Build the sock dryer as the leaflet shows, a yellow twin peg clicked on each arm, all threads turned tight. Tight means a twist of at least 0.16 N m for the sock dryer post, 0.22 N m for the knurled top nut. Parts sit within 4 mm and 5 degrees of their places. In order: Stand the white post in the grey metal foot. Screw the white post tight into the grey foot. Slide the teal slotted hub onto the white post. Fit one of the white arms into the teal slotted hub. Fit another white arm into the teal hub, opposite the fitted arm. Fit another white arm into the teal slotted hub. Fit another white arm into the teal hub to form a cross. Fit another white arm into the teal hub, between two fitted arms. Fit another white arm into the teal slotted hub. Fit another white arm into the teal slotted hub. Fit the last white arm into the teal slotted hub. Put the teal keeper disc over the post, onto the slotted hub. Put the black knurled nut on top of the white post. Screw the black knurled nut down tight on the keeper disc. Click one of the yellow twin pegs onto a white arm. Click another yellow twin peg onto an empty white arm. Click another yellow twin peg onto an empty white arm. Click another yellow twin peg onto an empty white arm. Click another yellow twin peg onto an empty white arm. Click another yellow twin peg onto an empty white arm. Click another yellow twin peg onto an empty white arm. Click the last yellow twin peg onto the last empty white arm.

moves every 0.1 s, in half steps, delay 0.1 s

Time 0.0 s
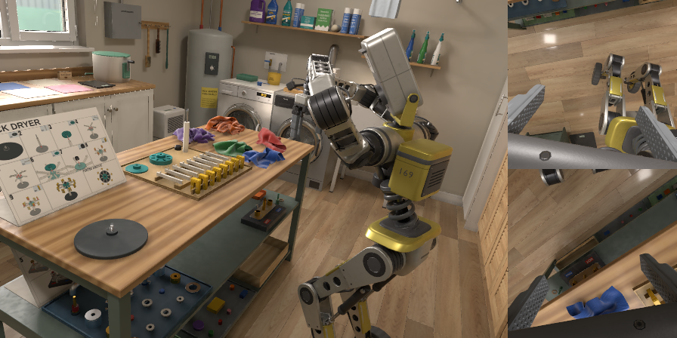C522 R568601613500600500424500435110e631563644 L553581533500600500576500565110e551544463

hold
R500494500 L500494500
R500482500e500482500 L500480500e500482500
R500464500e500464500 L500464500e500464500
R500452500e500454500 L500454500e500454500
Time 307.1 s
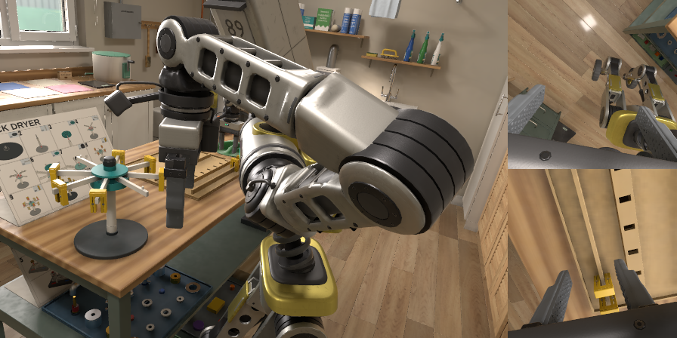C522 R491631613500600500412500548052e539572562 L483565365500600500496500600110e536527320

R529536565e460510511
R515532540502498500500
R505518519
hold
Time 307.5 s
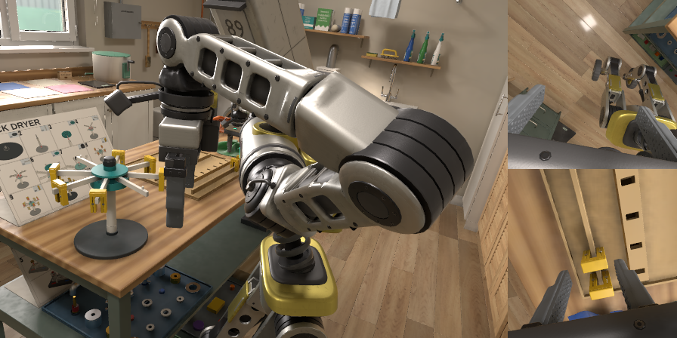C522 R496638626500600500412500547052e532574564 L483565365500600500496500600110e536527320

hold
hold
hold
R498522500
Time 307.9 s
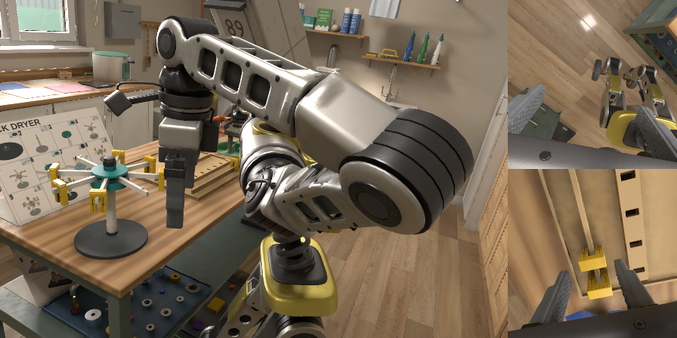C522 R497638626500600500412500547052e532574564 L483565365500600500496500600110e536527320

R498544500
R498548502
R500538502
R500520500
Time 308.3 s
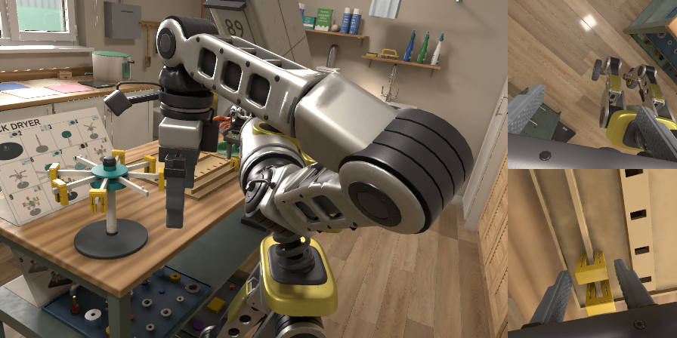C522 R496647626500600500412500547052e530575564 L483565365500600500496500600110e536527320

R500506500
hold
hold
R500500500500500500460
R500500500500500500460
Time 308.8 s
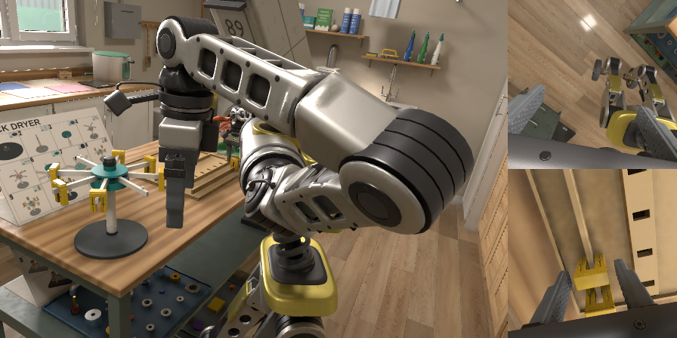C522 R496648626500600500412500547048e529575564 L483565365500600500496500600110e536527320

R500500500500500500460
R500500500500500500490
R500500500500500500490
R500500500500500500490
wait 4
R500476500
R498450498
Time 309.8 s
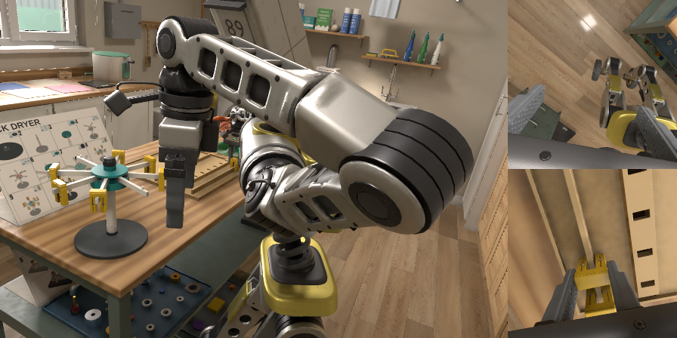C522 R496646626500600500411500547035e530575564 L483565365500600500496500600110e536527320

R496428487500494500500e527490496
R492416473500488500500e537488493
R485424447500484500500e548488489
R477440420498478500500e553494483
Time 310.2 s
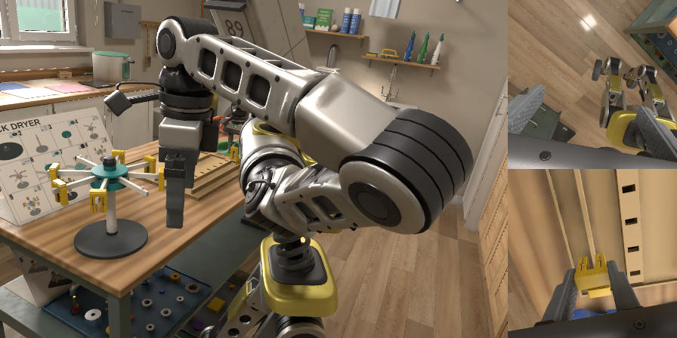C522 R495632622500600501409499541035e535573563 L483565365500600500496500600110e536527320

R471452405498476500500e549502481
R469460401498476500500
R470464399498476500500
R470464399498476500500
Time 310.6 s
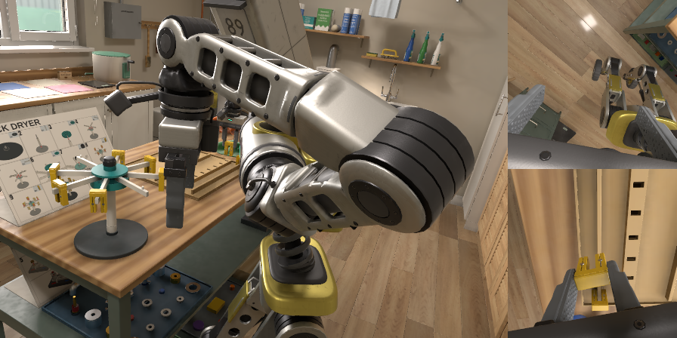C522 R489621602500600501403500525035e546572559 L483565365500600500496500600110e536527320

R470464399498476500500
R470464399498476500500
R470464399498476500500e502484500
R468464399498476500500e495470503 Le500502502
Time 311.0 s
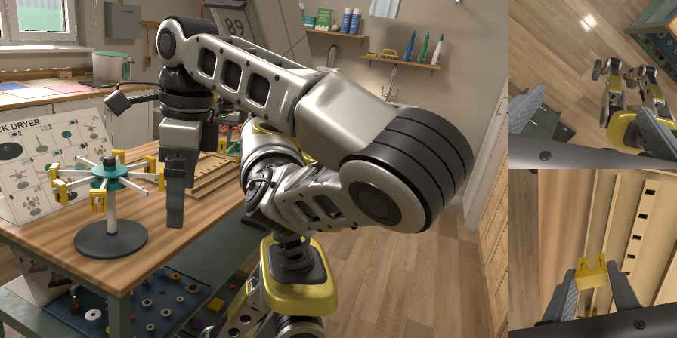C522 R482613581500600501400500508035e550570557 L483565365500600500496500600110e536527320

R468464397496474499500e487472506
R468464397496474499500e479468509
R470464399498476500500e472474512
R470464399498476500500e457480516
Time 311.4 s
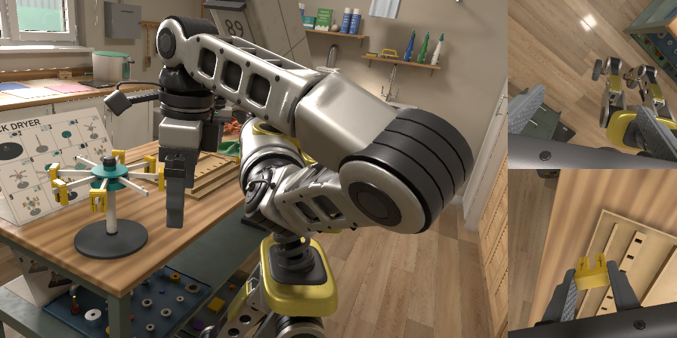C522 R475604557500600501401500487035e546563559 L483565365500600500496500600110e536527320

R468464397498476500500e445488521
R468466397498476500500
R468468397498476500500
R468470397498476500500
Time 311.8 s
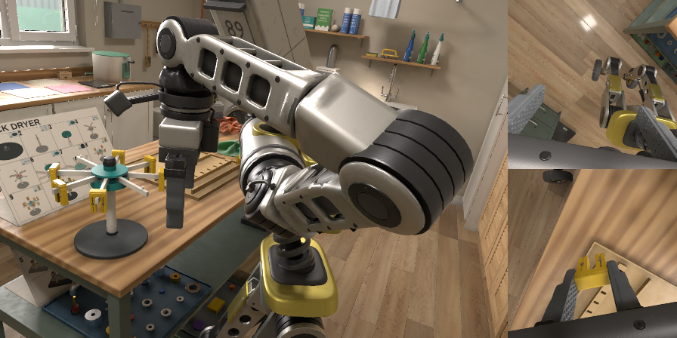C522 R468596535500600501405500470035e531562564 L483565365500600500496500600110e536527320

R468474397498476500500
R468476397498476500500
R468480397498476500500e357518486
R468484397498476500500e357510470
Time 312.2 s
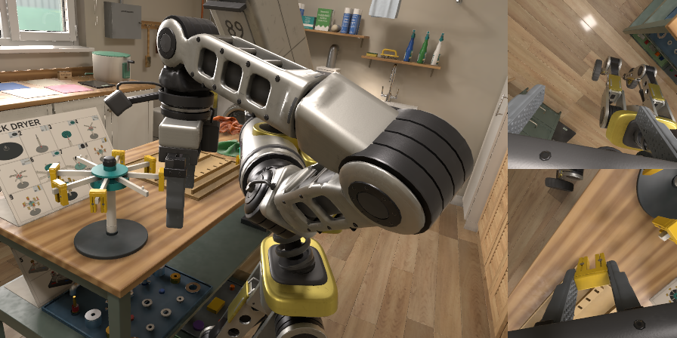C522 R461591513500600500412500453035e501566565 L483565365500600500496500600110e536527320

R468488397498476500500e363496457 Le500500498
R468490395498476500500e378478445
R468492395500476500500e395460441
R468496395500476500500e410448435
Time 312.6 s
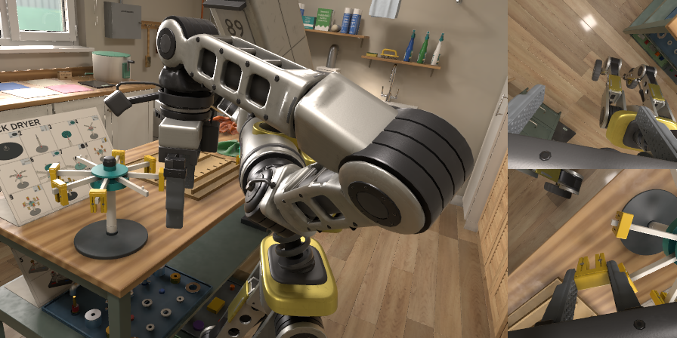C522 R454589490500600501422501438035e474562553 L482565365500600500496500600110e536527320

R466500394498476500500e423446431
R466500396498476502500e428458423
R468504397498476502500e431478418
R469510401498476502500e437492415
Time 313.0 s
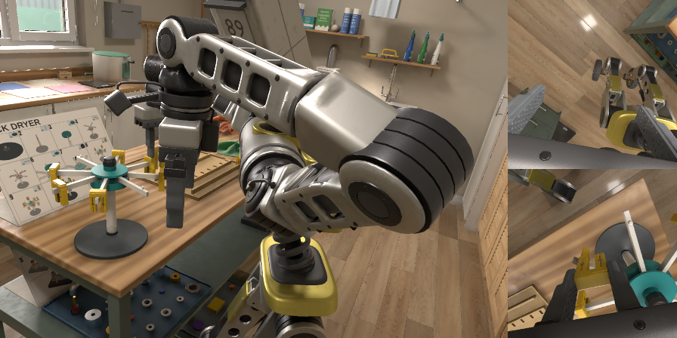C522 R448589471500600501432501427035e461554541 L483565365500600500496500600110e536527320

R476516424498480500500e456502437
R483520451498488500500
R491516479498494500500
hold
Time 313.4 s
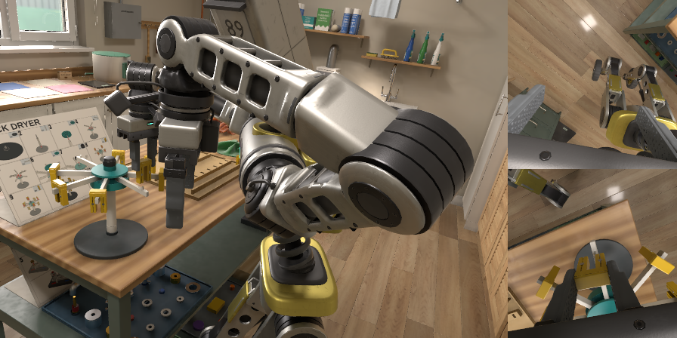C522 R443593456500600501442501419035e450553526 L483565365500600500496500600110e536527320

hold
hold
R500524498
R501548496
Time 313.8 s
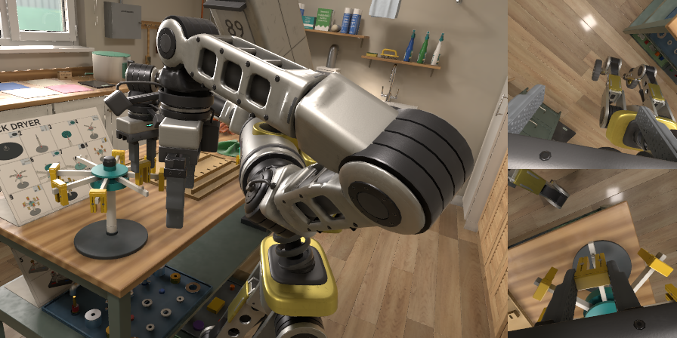C522 R443593456500600500442500419035e450553526 L483565365500600500496500600110e536527320

R502556498
R500552500
R500540500
R500528500
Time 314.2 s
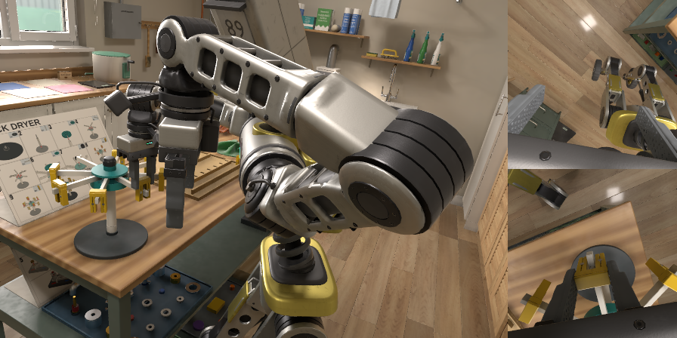C522 R443605456500600500442500419035e450560527 L483565365500600500496500600110e536527320

R500520500
R500520502
R500518502
hold
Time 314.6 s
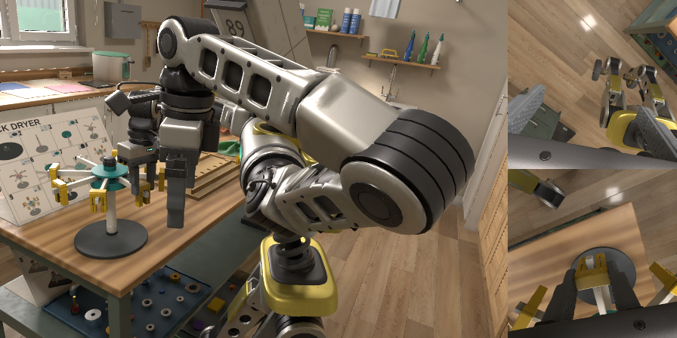C522 R443608455500600500442500419035e450562527 L483565365500600500496500600110e536527320

hold
R500500502
R500492502
R500488500
R500488500
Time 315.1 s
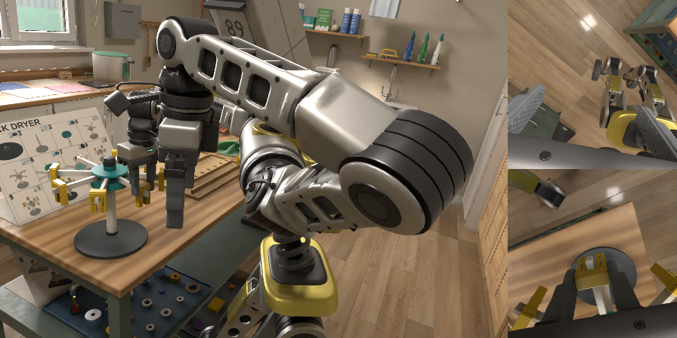C522 R443607456500600500442500419035e450561527 L482565365500600500496500600110e536527320

R500492500
hold
hold
R502504498
